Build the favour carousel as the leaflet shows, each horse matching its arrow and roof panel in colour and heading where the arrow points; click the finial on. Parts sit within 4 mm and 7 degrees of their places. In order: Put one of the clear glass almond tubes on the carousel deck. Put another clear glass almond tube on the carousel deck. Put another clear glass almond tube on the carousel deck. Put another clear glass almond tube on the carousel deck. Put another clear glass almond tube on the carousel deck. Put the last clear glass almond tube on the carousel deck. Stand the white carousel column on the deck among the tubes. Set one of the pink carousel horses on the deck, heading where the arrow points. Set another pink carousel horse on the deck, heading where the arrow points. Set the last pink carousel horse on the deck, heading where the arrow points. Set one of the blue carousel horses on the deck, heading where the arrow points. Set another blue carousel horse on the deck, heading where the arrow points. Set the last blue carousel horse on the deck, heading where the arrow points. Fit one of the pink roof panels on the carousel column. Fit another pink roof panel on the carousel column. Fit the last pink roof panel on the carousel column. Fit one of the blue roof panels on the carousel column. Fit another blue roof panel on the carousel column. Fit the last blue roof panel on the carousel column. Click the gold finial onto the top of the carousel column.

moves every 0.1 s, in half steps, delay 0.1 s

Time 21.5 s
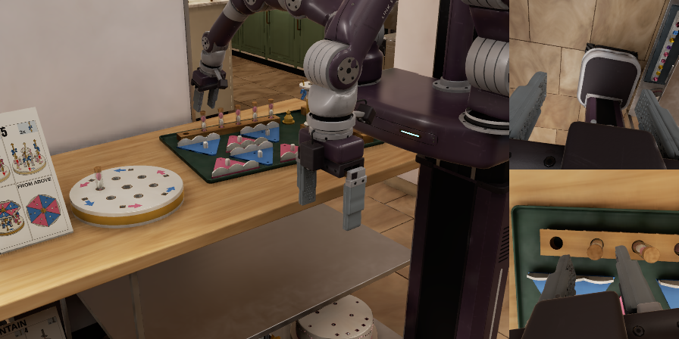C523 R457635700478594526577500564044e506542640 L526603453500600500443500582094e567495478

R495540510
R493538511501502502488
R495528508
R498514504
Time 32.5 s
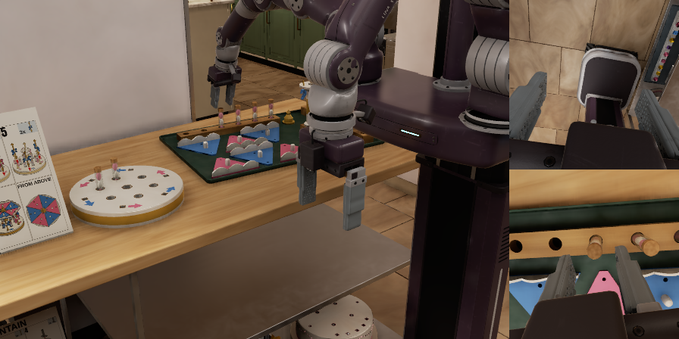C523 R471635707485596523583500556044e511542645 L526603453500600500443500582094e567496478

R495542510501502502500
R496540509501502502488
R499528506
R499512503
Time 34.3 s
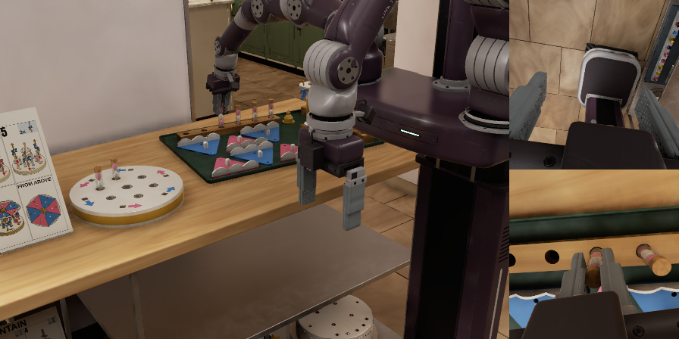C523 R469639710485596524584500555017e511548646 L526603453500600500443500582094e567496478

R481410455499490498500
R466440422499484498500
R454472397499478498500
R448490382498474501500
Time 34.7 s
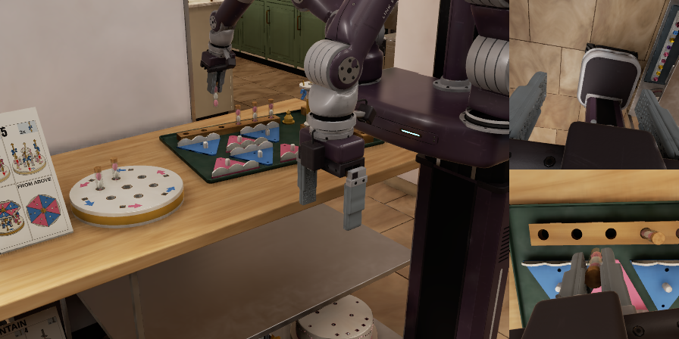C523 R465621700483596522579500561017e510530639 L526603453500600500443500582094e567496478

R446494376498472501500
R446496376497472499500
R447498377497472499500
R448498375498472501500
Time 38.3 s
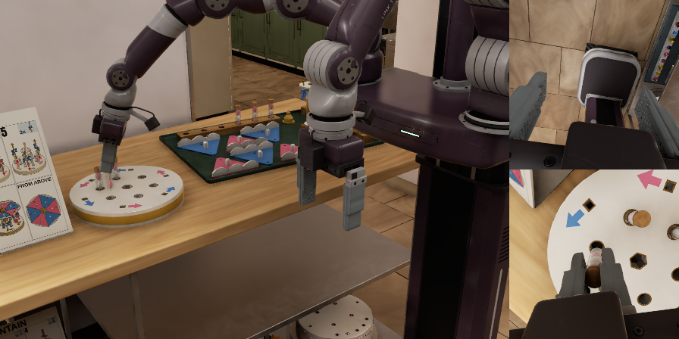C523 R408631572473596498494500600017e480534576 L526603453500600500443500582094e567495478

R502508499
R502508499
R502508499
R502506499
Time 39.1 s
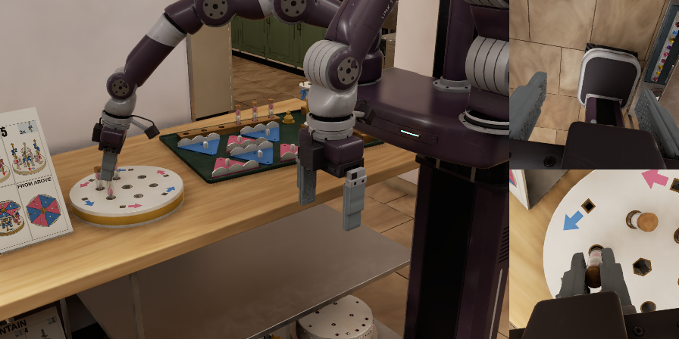C523 R408636572473596498494501600017e479539576 L526603453500600500443500582094e567495478

R502508499
R503508498
R504508500
R504508500
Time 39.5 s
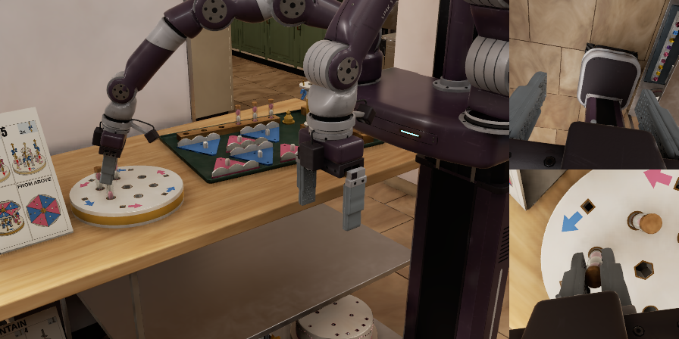C523 R408639572472596498494500600017e478540576 L526603453500600500443500582094e567495478

R503508501
R502508499
R502508499
R502506499
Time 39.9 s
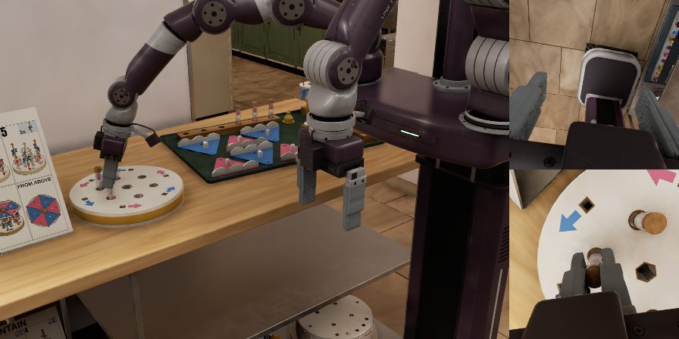C523 R408641572472596498494501600017e478542576 L526603453500600500443500582094e567495478

R503506501
hold
hold
hold
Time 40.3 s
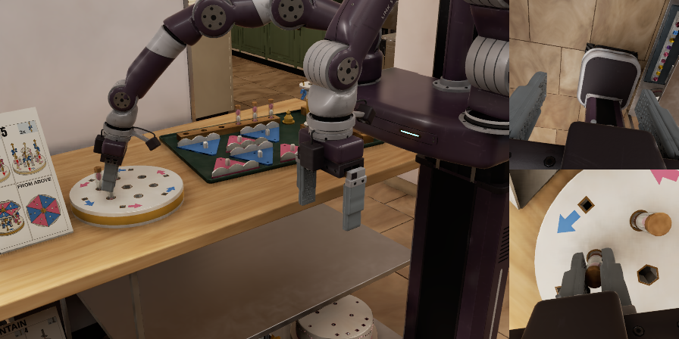C523 R408643572473596498494501600017e478544576 L526603453500600500443500582094e567495478

R502498499502500499527
hold
hold
hold
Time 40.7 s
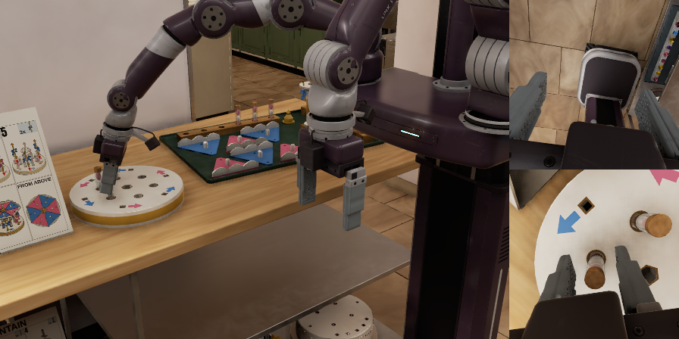C523 R408643572473596498494500600044e477544575 L526603453500600500443500582094e567495478

hold
R504496500
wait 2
R502486499
R503470501
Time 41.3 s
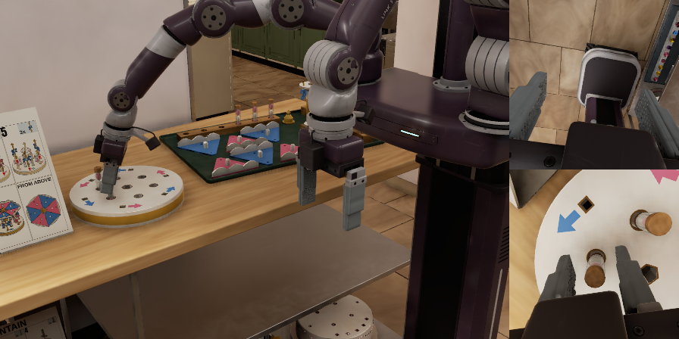C523 R408643572473596498494500600044e478544575 L526603453500600500443500582094e567495478

R503440501
R504416502
R511408517500504500500
R522418538500510500500
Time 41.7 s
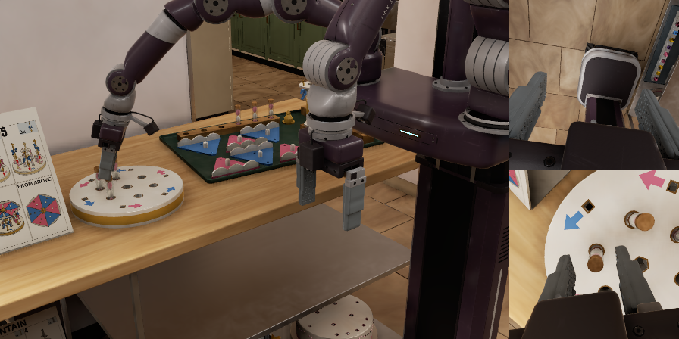C523 R408632572473596498494500600044e480535576 L526603453500600500443500582094e567495478

R536446569499516498500
R550474596501522497500
R557490610501526497500
R560496616501526497500
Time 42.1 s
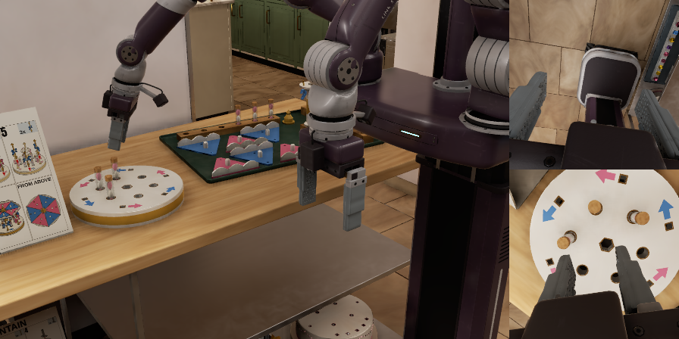C523 R415620586473596501505500600044e485522583 L526603453500600500443500582094e567495478

R561498617501526497500
R561498617501528497500
R560500616501528497500e518486559 Le499502498
R560502616501526497500
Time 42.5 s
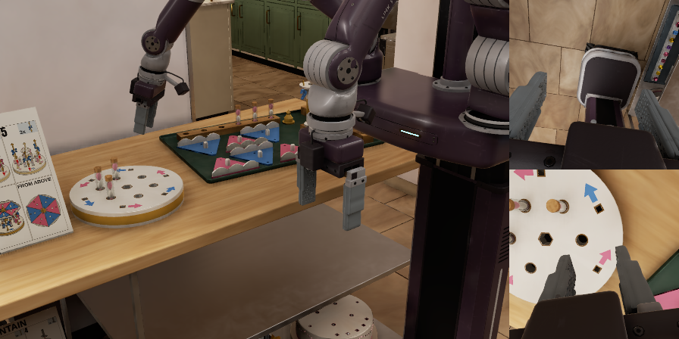C523 R427619612475597506525501597044e491516596 L526603453500600500443500582094e567495478

R560508616501526497500
R561512617501528497500
R563518616501528497500
R563522616501528497500
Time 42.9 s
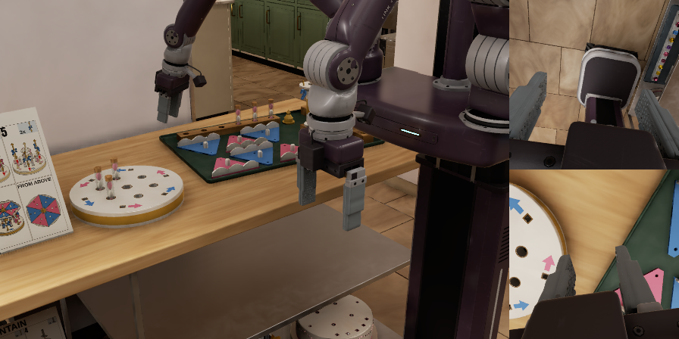C523 R439621637478597510544501590044e495516610 L526603453500600500443500582094e567496478

R561526617501526497500
R561526617502526499500
R561528617502528499500
R562526615502528499500
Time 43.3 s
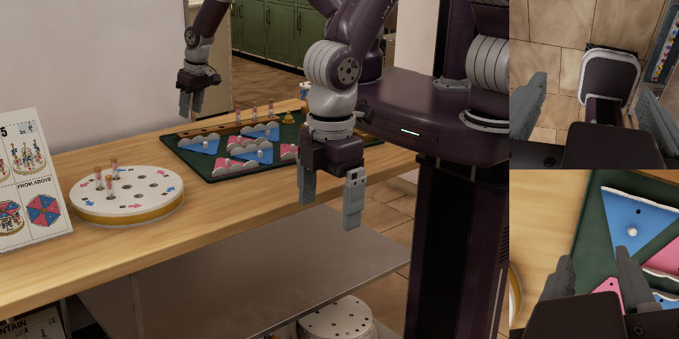C523 R452627663482597513560501580044e500522624 L526603453500600500443500582094e567496478

R562522615502528499500
R561518613501526497500
R558512608499524498500
R549508594500522500500
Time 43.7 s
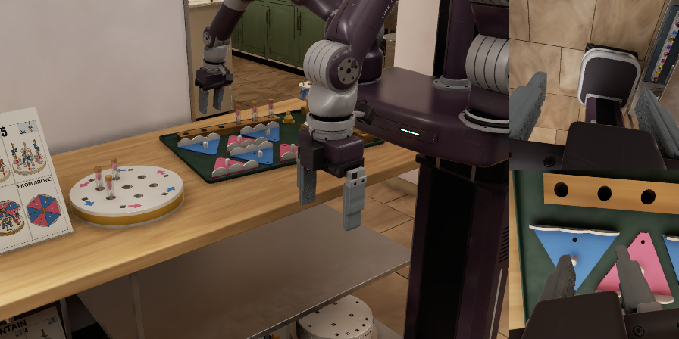C523 R465632688486598516575500566044e507532637 L526603453500600500443500582094e567496478

R536504565503516501500
R521502534503508501500
R510500513502504499500
hold
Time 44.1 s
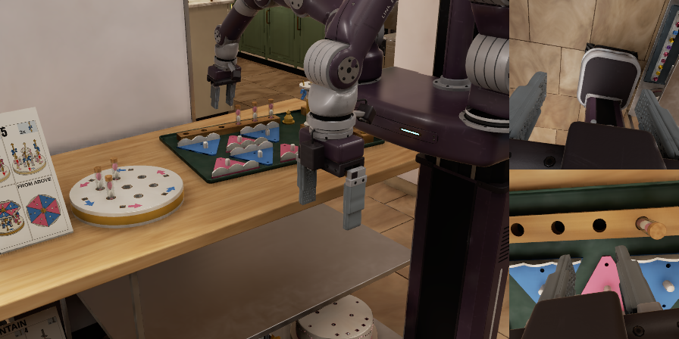C523 R472634703488598517582501557044e511540644 L526603453500600500443500582094e567496478

hold
hold
hold
hold
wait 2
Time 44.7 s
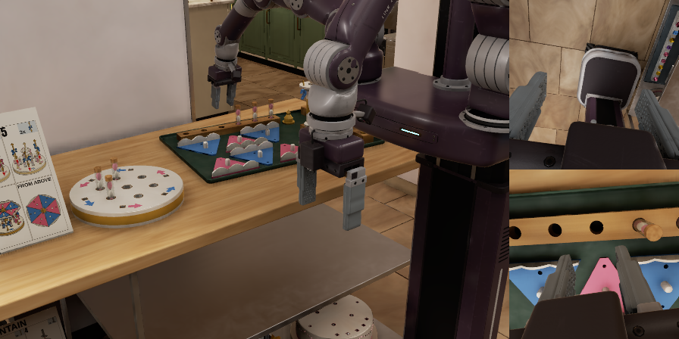C523 R472634703488598517583500556044e511540644 L526603453500600500443500582094e567496478

R500498500
hold
hold
hold
B495499501
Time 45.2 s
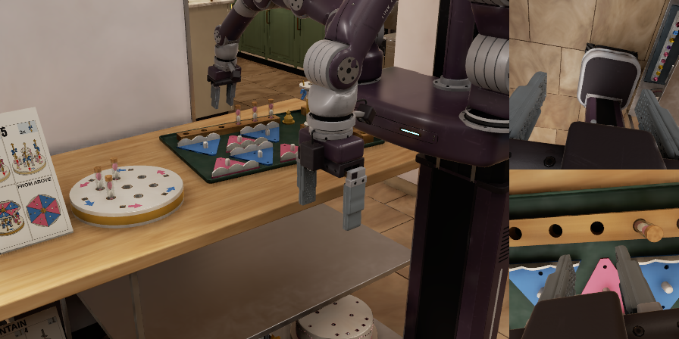C523 R472634703488598517583500556044e511541644 L526603453500600500443500582094e567496478

B483498504
B470496506
B462495506
B465496506
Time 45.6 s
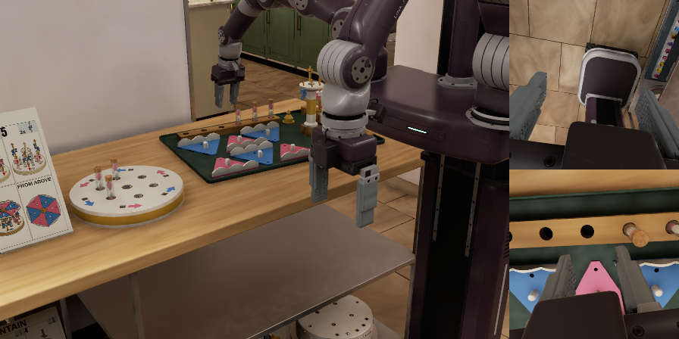C523 R476634707488598518582499557044e515541648 L534603458500600500442500582094e574495483

B478497504
hold
hold
hold
